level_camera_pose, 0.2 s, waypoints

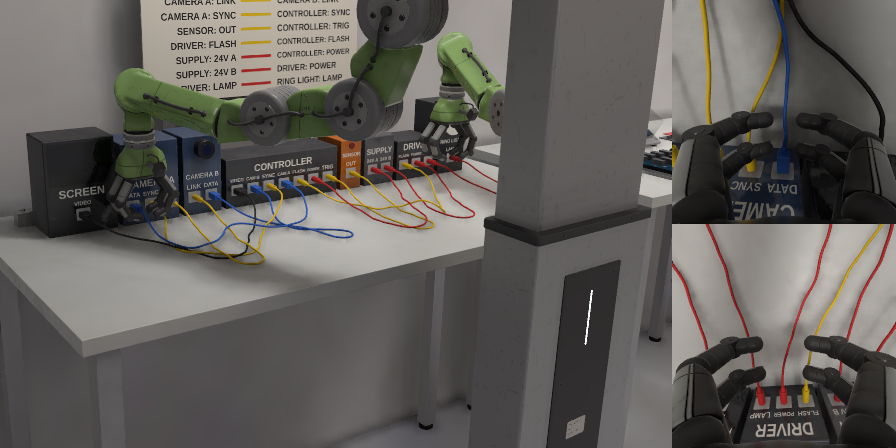R 277 477 2023, 0 100 0, -84 0 -55, 40, tips 19 -28 131, 18 28 131, -18 28 130, -18 -28 131. L -366 520 1648, 0 100 8, -81 5 -58, 21, tips 19 19 130, 18 -18 130, -18 -19 132, -18 19 130. Base. Camera 551, 1 30 95, 100 -2 0
R569619756500600500416500445040t500500500i500500500m500500500r500500500 L408630662500600508419505442021t500500500i500500500m500500500r500500500 B500500500

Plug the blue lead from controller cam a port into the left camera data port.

R569619756500600500416499445040 L408630662500600507419504441018t500498500i500502500m500504498r500498500
